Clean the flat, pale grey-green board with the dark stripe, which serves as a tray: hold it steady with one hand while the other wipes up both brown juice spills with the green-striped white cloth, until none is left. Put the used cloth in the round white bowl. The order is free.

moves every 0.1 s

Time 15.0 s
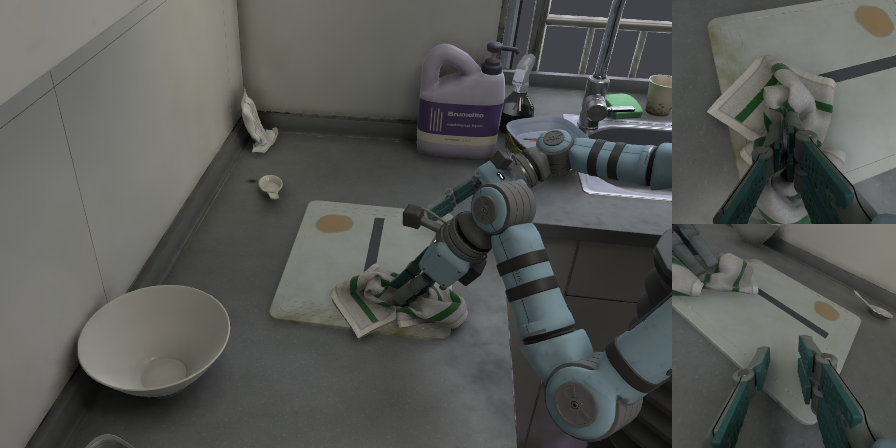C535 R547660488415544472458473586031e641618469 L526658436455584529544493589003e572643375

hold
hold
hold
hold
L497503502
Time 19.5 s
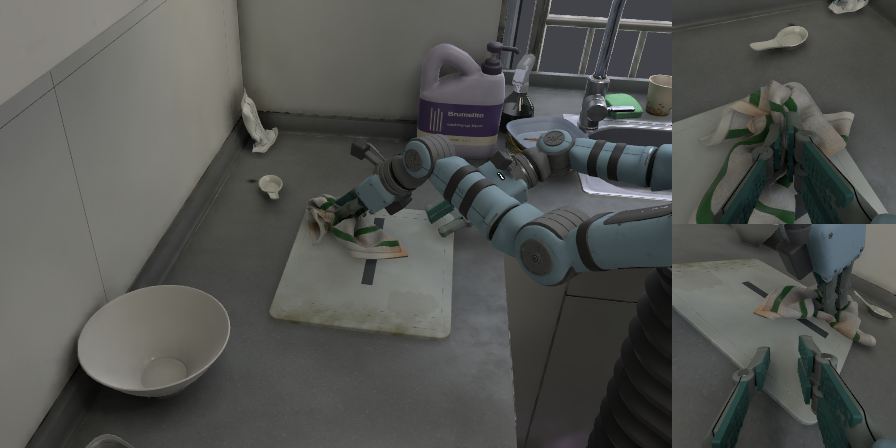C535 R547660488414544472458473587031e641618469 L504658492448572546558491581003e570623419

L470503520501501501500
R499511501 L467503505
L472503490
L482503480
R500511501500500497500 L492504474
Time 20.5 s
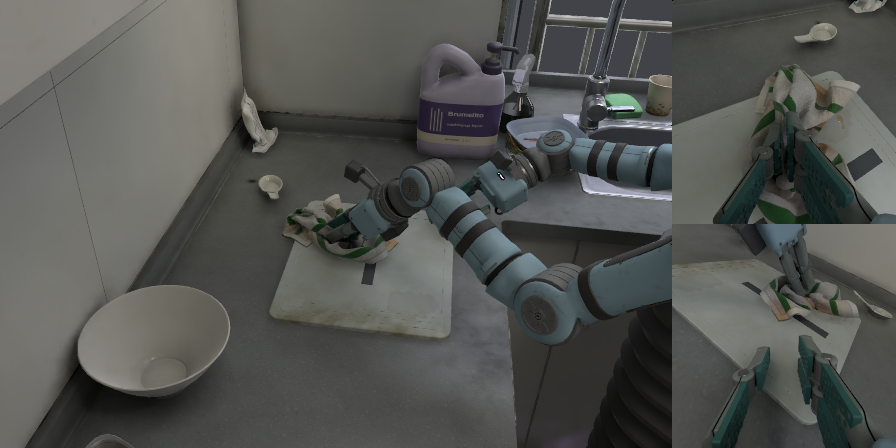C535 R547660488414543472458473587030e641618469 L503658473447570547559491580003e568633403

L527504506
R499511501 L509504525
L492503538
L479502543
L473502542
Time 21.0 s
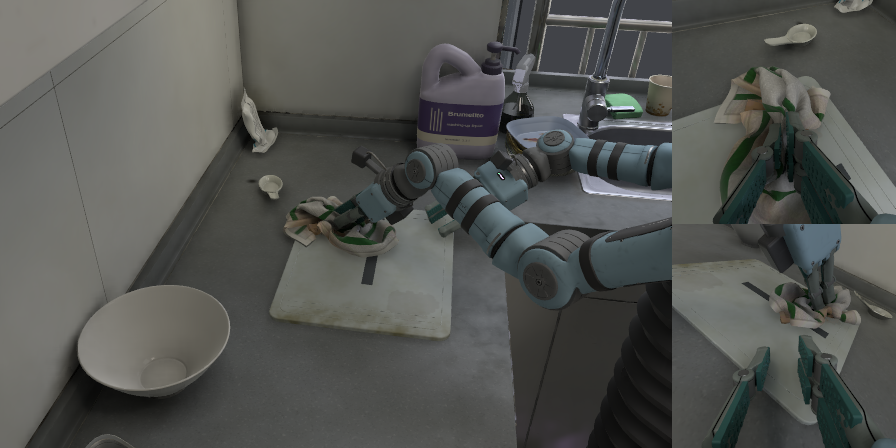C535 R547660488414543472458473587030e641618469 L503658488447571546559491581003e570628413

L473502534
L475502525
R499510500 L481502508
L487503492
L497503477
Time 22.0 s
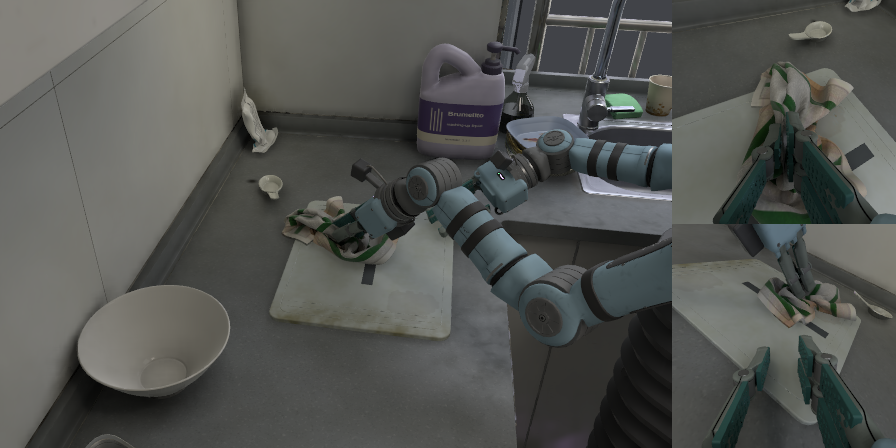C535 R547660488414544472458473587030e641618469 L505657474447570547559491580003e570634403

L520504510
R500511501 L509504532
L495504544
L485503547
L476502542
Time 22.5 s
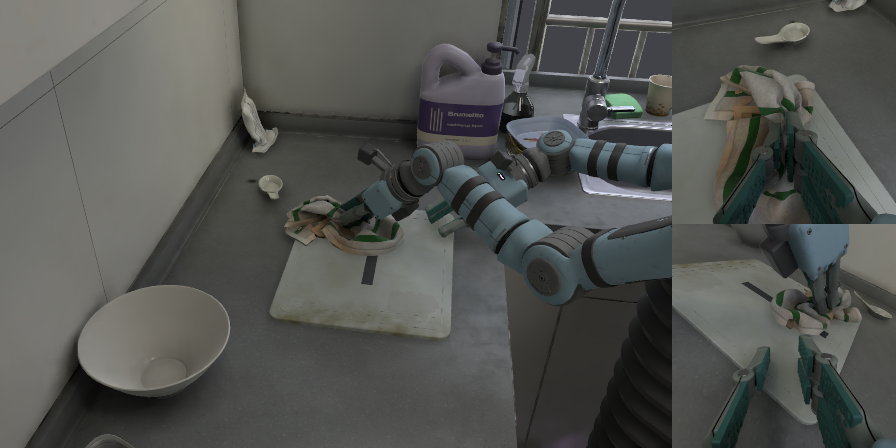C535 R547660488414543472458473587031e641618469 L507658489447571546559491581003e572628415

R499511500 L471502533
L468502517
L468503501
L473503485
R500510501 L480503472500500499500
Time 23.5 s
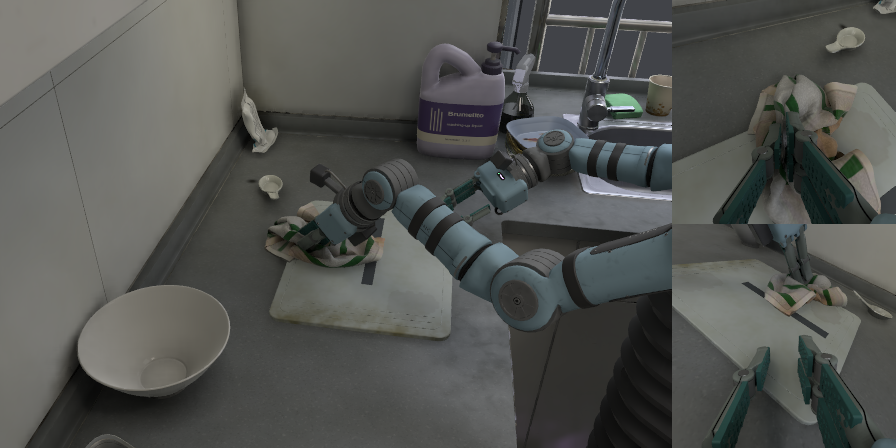C535 R547660488414543472458473587030e641618469 L489658467450574545559491581003e559627402

L494504451497500497500
R499511501 L493503449497500497500
L493503450497500497500
L494504458
L494504469498500497500
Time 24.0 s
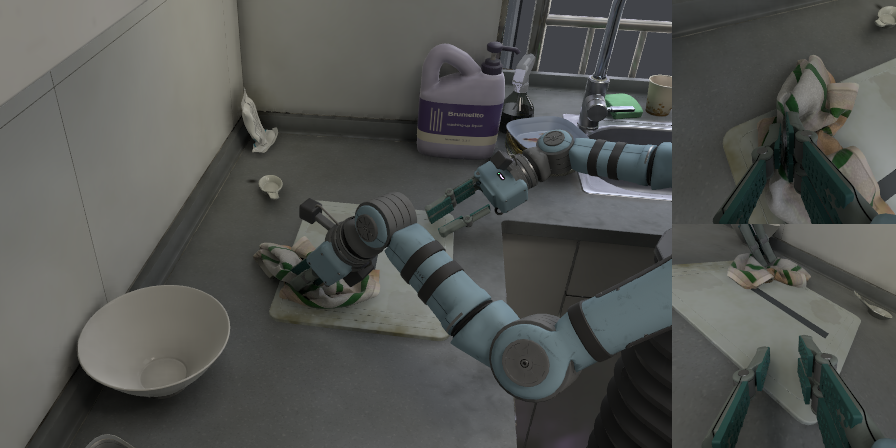C535 R547660488414543472458473587030e641617469 L488658444452576543559492581003e554630378

L495504483
hold
hold
hold
hold
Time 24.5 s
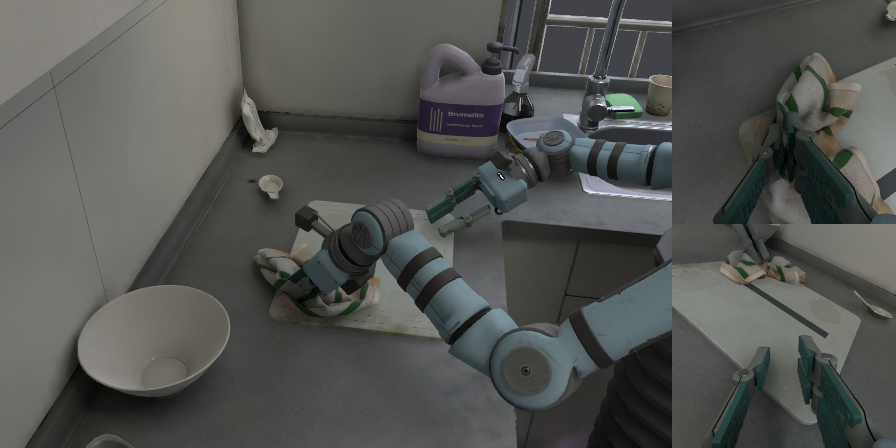C535 R547660488414543472458473587030e641617469 L487658439453578542558491581003e553629373

hold
L497503502
hold
hold
L494491502499498499500
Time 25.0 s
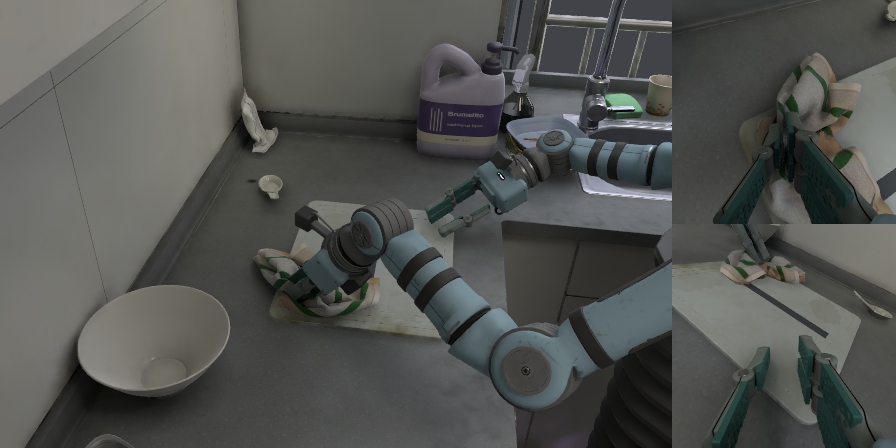C535 R547660488414543472458473587030e641617469 L487658439453578542558491581003e553629373

L492477502499496499500
L490458498499494499500
L487445494499492499500
L482441487499490499500
L476443482499489500500
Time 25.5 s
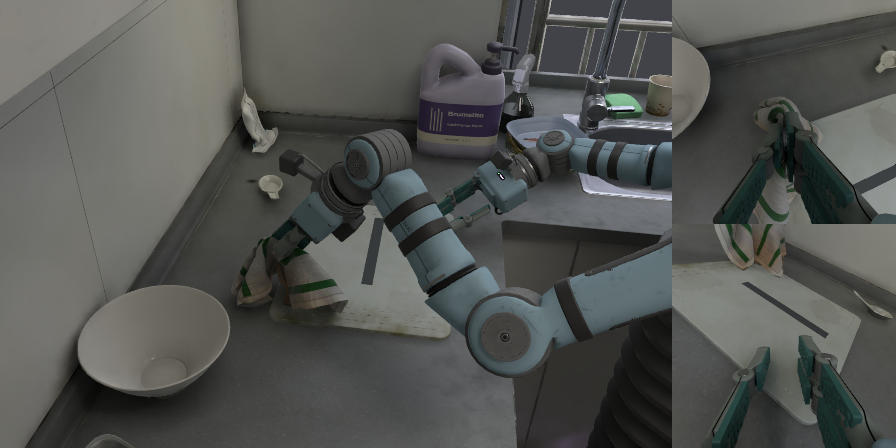C535 R547660488414543472458473587030e641617469 L482632435449579535547492588003e546619377

L468448474500487501500
R500508501 L462456468500486501500
R503494503497497498500 L457467463500485502500
R508475506495494499500 L453475459500484503500
R517454508495493501500 L452483455500483504500
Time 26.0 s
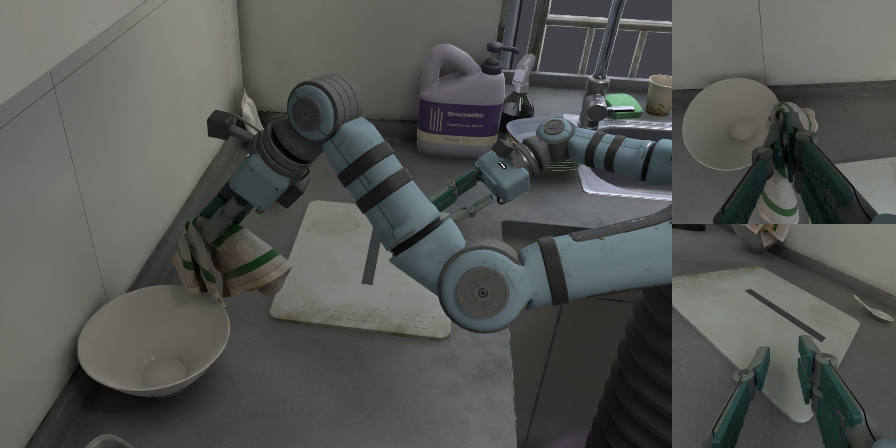C535 R549653490416543466453477586030e642618470 L460613416440578521523491597003e537604377

R527446507496493502540 L454488452500484504500
R528458505498496502540 L464493459500487504500
R522472503500499501540 L474497470500490504500
R512488502500500501540 L485500484
R504496500500499501540
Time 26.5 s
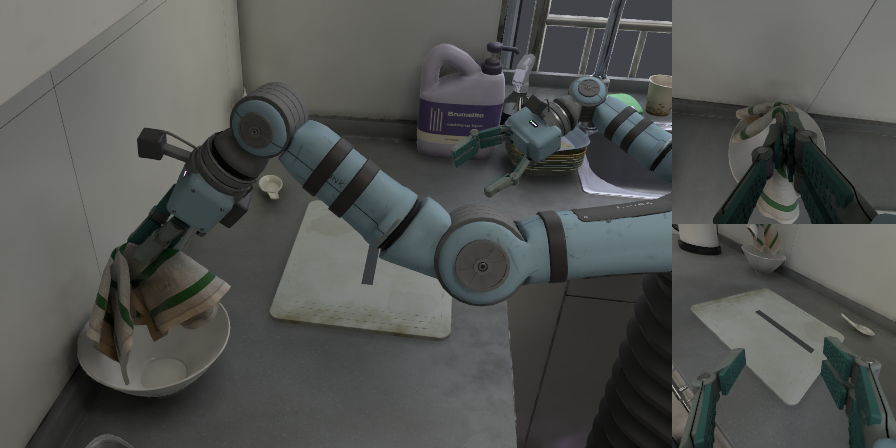C535 R559638492417541463451477584081e648624470 L446611401435575512507491599003e535594377

R501499500499499500539 L498500499499499502500
hold
R501499500500500500500
hold
hold
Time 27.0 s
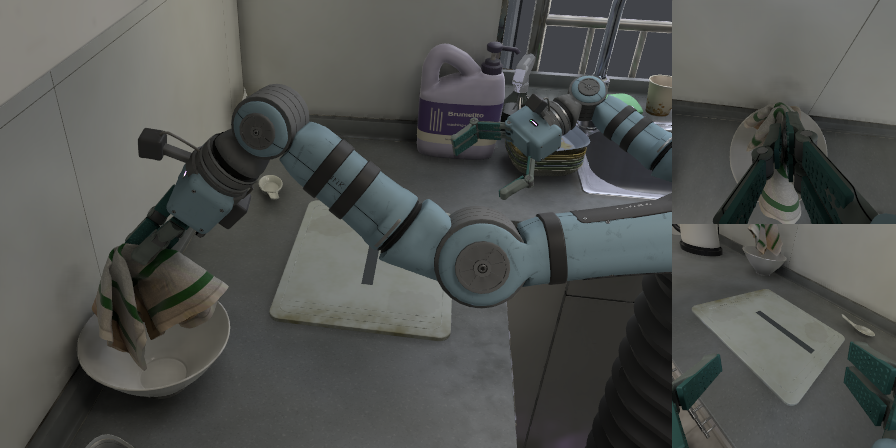C535 R560637492417541463451477584120e648624470 L446611401434574511507492599003e535595377

hold
hold
hold
L502498499
L503497499
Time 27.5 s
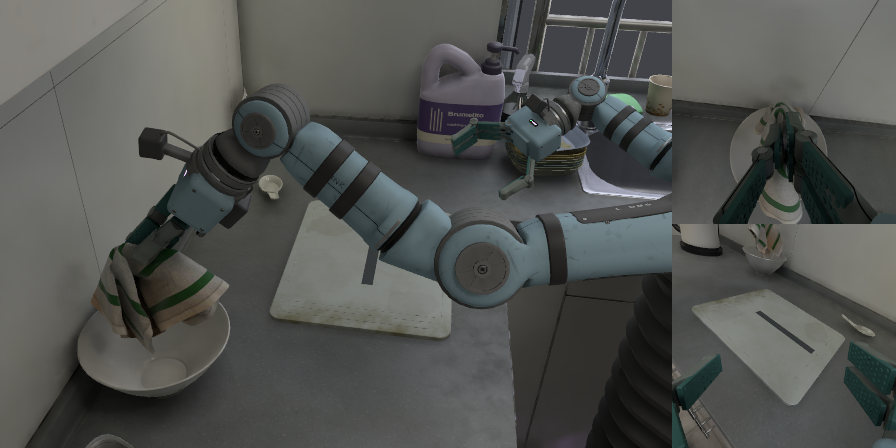C535 R559637492417541462451477584120e648624470 L446610401434574511507492599003e535595376

L503497499
hold
hold
hold
hold
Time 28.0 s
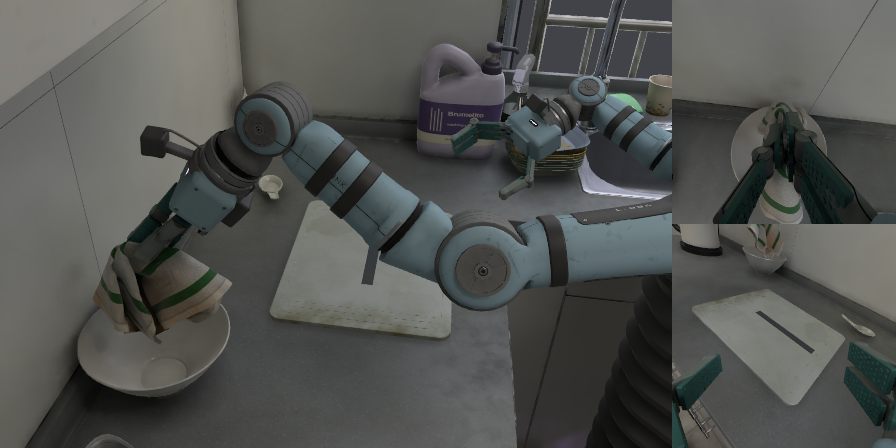C535 R559637492417541463451477584120e648624470 L447610401434574511507492599003e535595376

hold
hold
hold
hold
hold
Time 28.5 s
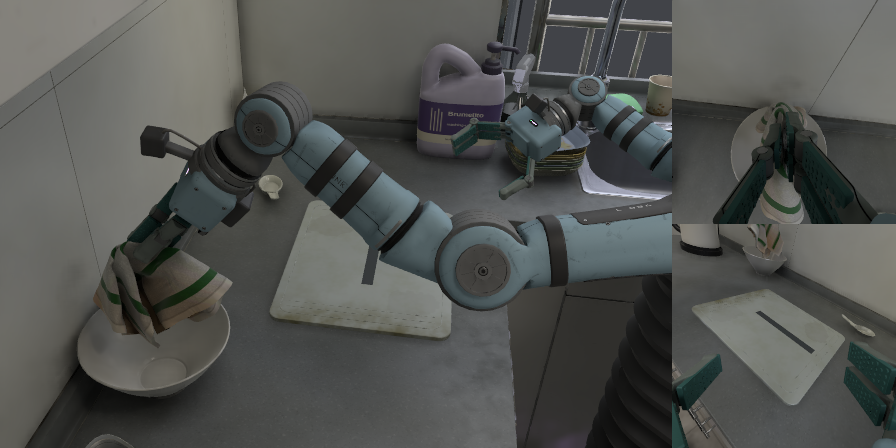C535 R559637492417541463451477584120e648624470 L447610401434574511507492599003e535595376

hold
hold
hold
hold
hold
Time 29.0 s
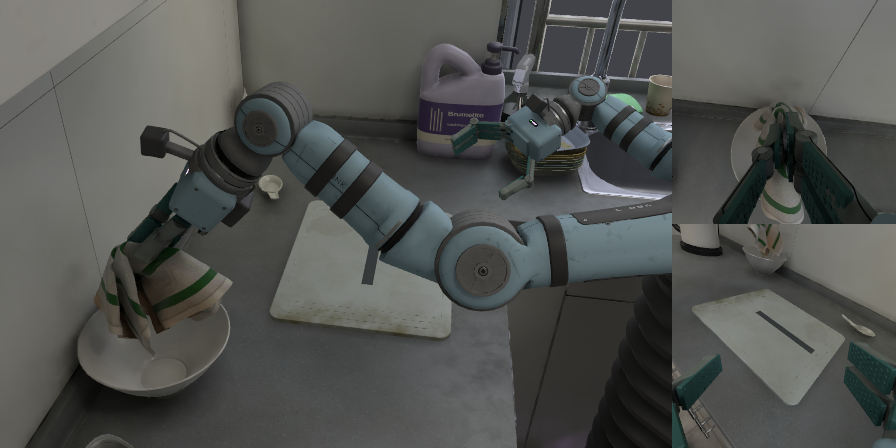C535 R559637492417541463451477584120e648624470 L447610401434574511507492599003e535595376

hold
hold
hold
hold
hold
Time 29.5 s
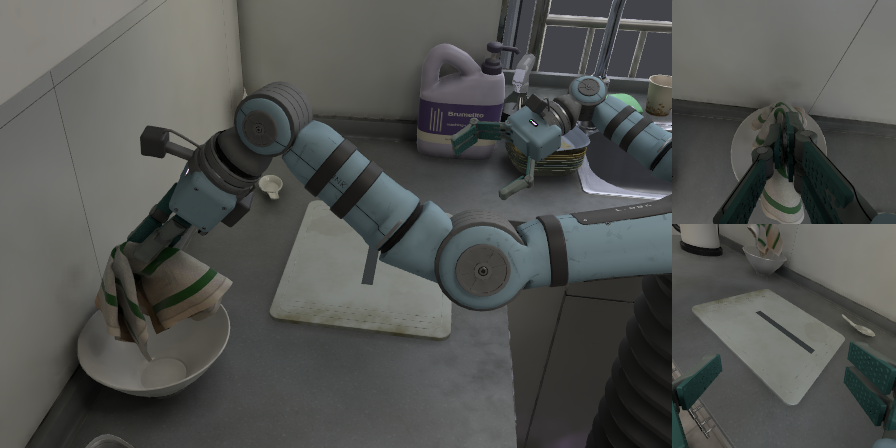C535 R559637492417541463451477584120e648624470 L447610401434574511507492599003e535595376

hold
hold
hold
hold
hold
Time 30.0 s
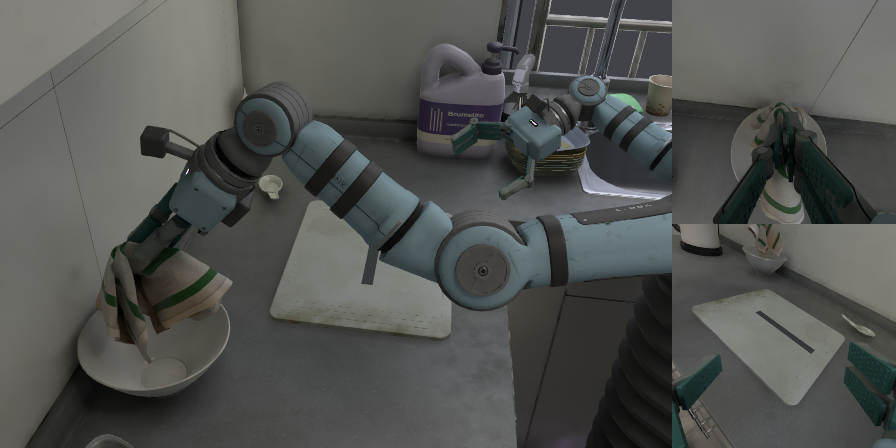C535 R559637492417541463451477584120e648624470 L447610401434574511507492599003e535595376

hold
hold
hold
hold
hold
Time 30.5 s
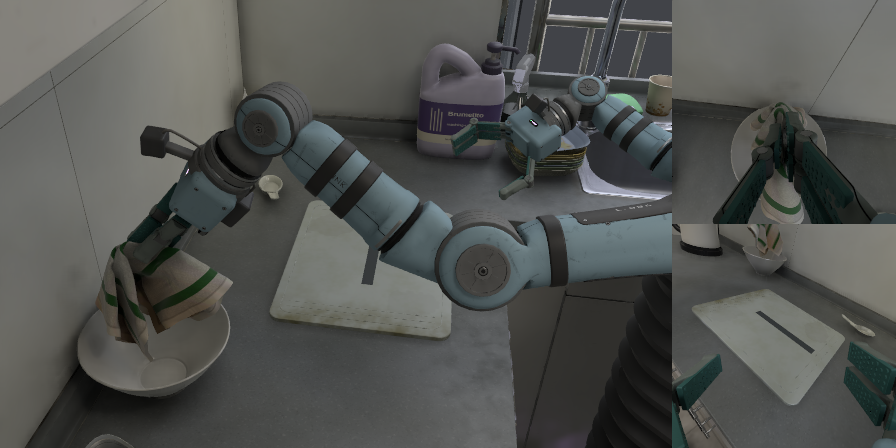C535 R559637492417541463451477584120e648624470 L447610401434574511507492599003e535595376

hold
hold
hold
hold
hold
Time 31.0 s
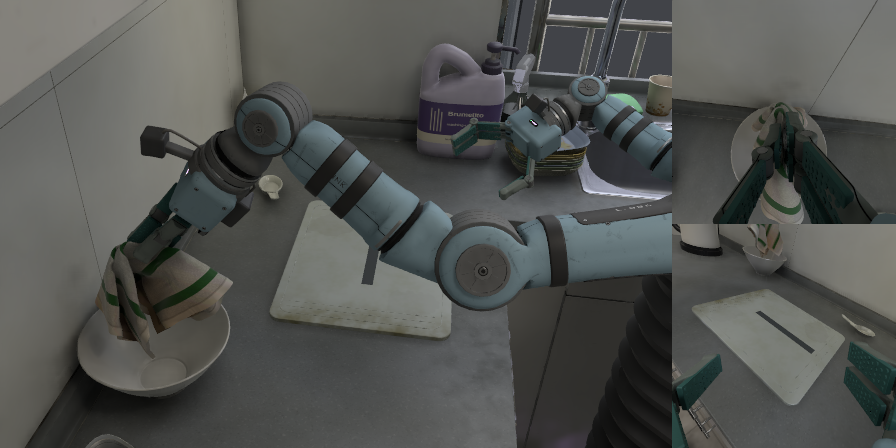C535 R559637492417541463451477584120e648624470 L447610401434574511507492599003e535595376

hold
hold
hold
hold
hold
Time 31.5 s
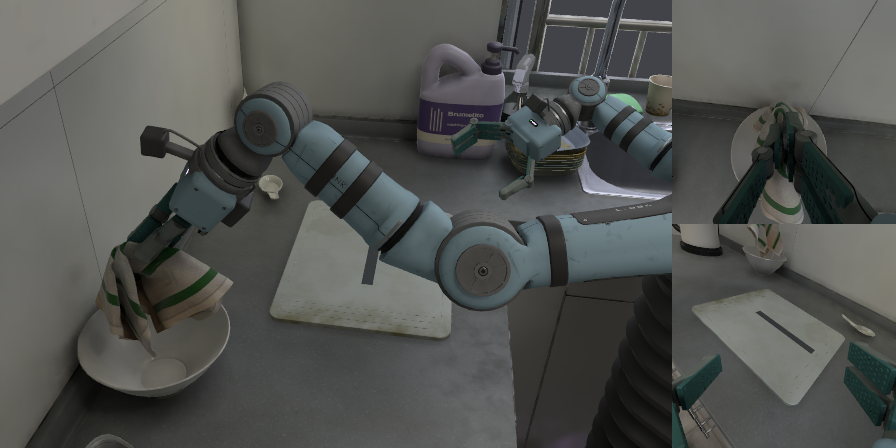C535 R559637492417541463451477584120e648624470 L447610401434574511507492599003e535595376

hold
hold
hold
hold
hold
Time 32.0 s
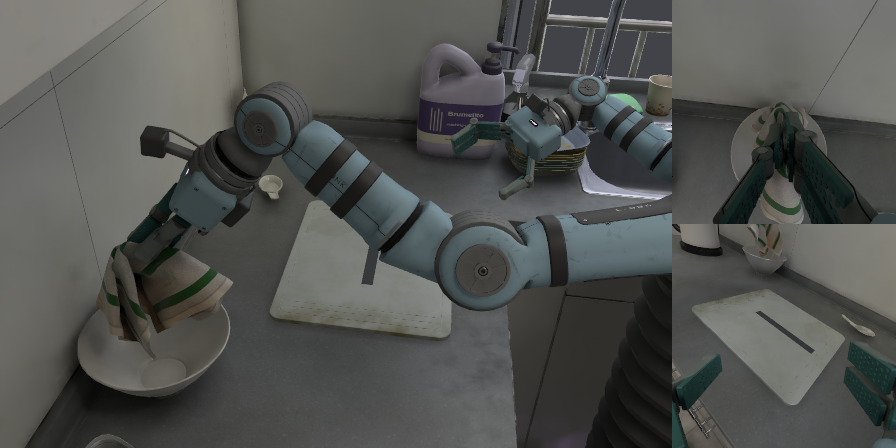C535 R559637492417541463451477584120e648624470 L447610401434574511507492599003e535595376

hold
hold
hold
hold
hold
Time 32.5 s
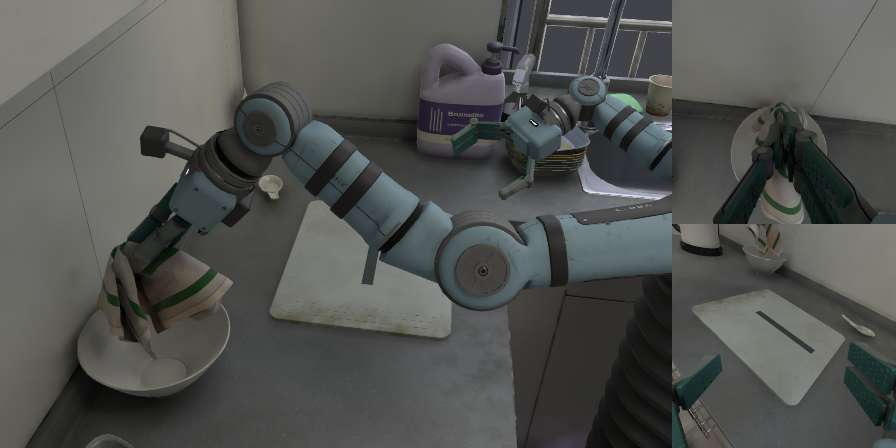C535 R559637492417541463451477584120e648624470 L447610401434574511507492599003e535595376

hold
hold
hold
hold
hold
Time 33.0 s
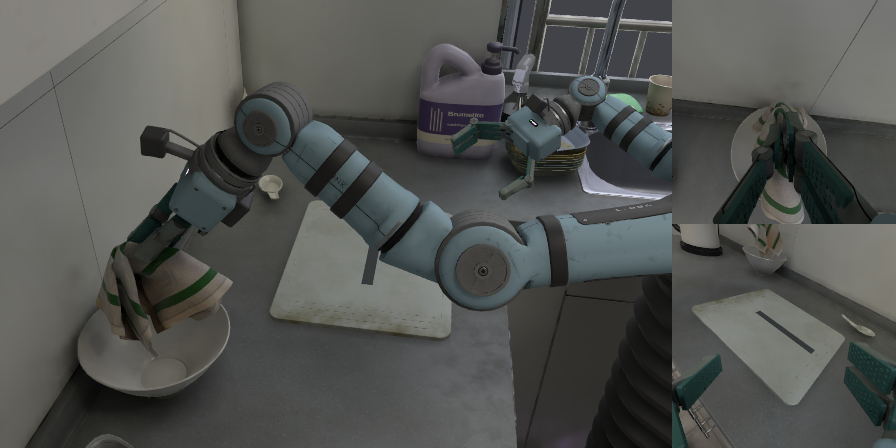C535 R559637492417541463451477584120e648624470 L447610401434574511507492599003e535595376

L500511500
L500524500
L501540500
L502550500501501500500
L504555500
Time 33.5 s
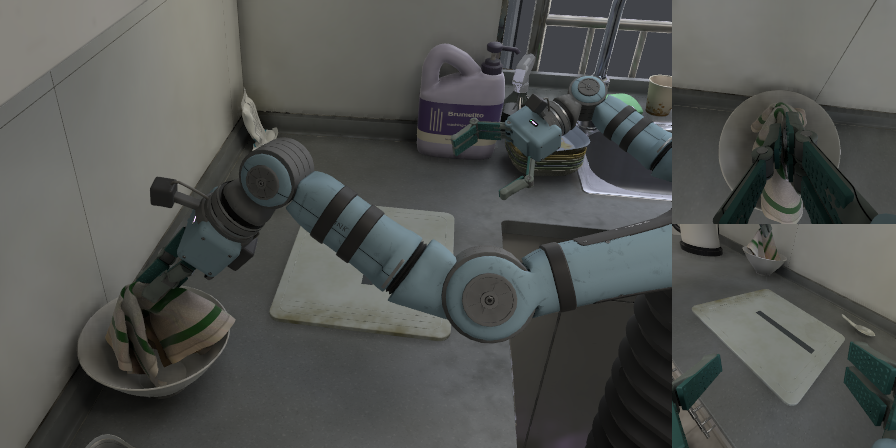C535 R559637492417541463451477584120e648624470 L447628401434574511507492599003e537602372

L506553499
L507544499
L508535499
L507523499
L505514499
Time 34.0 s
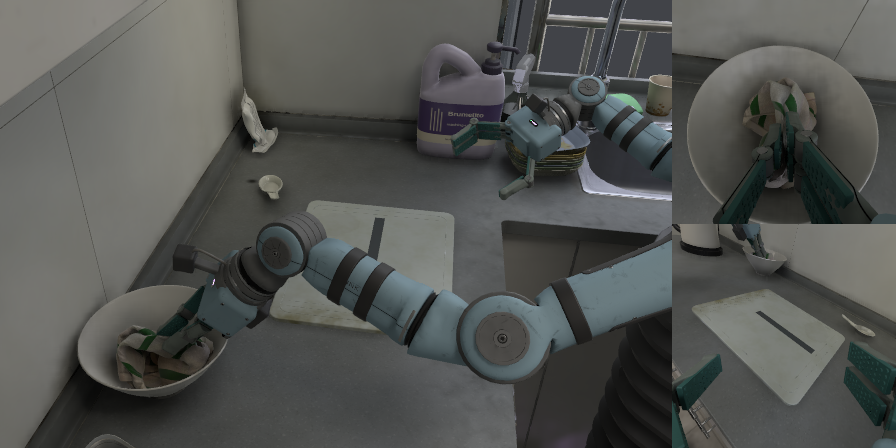C535 R559637492417541462451477584120e648624470 L450647400434574512508491599003e541612367

hold
L501502500
hold
hold
L501499500500500500540
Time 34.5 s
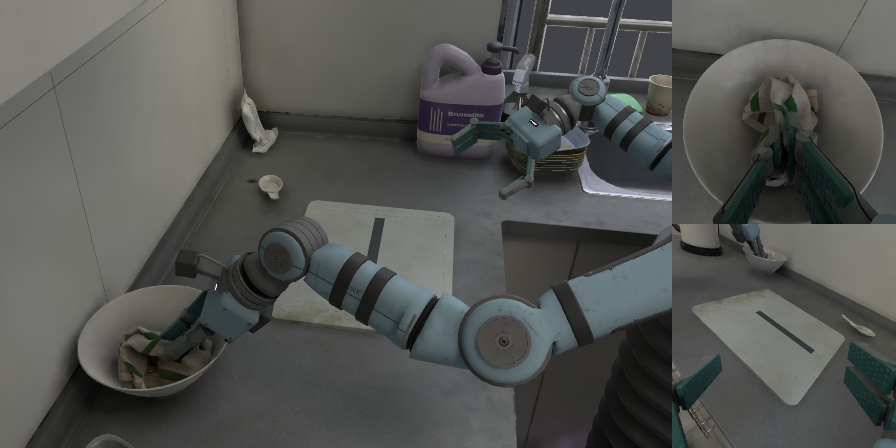C535 R559637492417541463451477584120e648624470 L450648400434574512508491599003e542613367

L501499500500500500540
L500500500500500500540
L500500500500500500540
L500499500500500500526
hold
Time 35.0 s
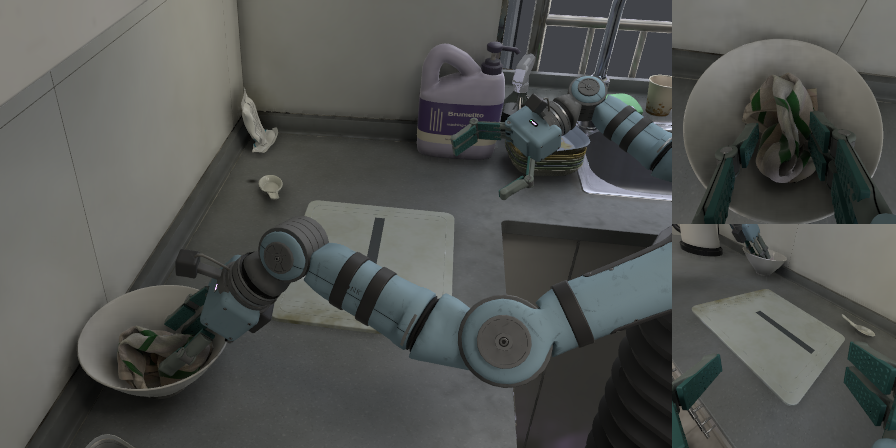C535 R559637492417541463451477584120e648624470 L450648400434574512508491599054e542613367

L501498500
L504490499
L507479499501500500506
L513466498
L518457497500500499530
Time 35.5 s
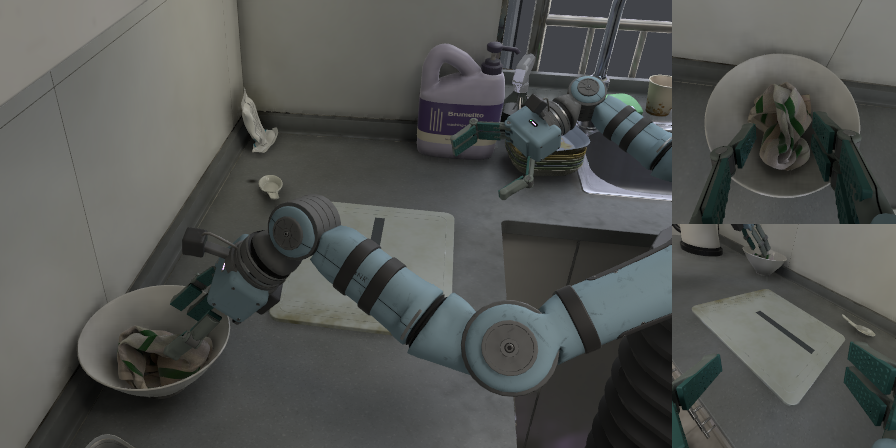C535 R559637492417541462451478584120e648624470 L454638400434574512507490599062e542611362

L522453496
R501500500 L524454495500500499540
L520464496500500499536
L515474497
L509486499
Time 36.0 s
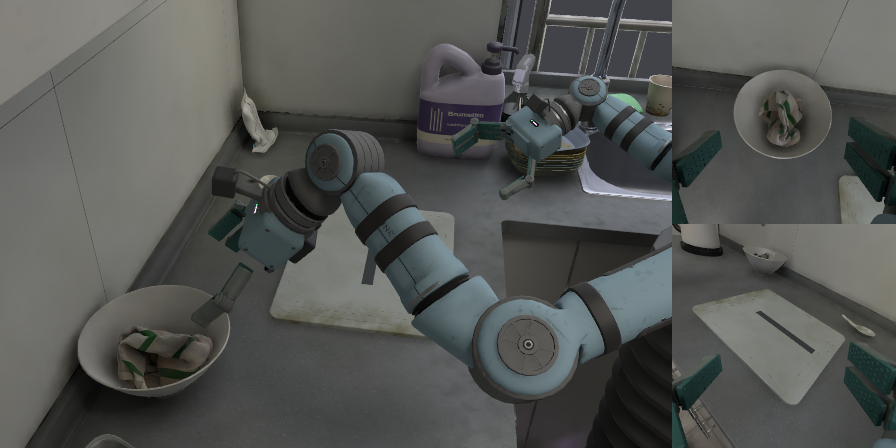C535 R560637492417541462451477584120e648624470 L464619398434574512507491599120e540602352

hold
hold
hold
hold
hold
